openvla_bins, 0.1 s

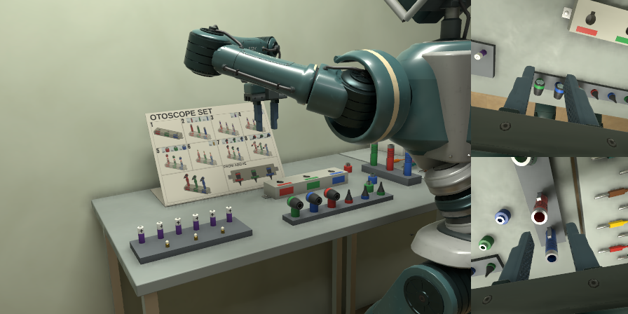R 533 -84 1412, 6 97 25, 90 -16 41, 40. L 87 -87 1190, 5 97 25, 89 -16 42, 36. Base. Camera 1248, -5 -97 -24

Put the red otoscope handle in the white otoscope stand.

127 129 128 128 128 128 94 120 141 119 128 128 128 70 128 128 128
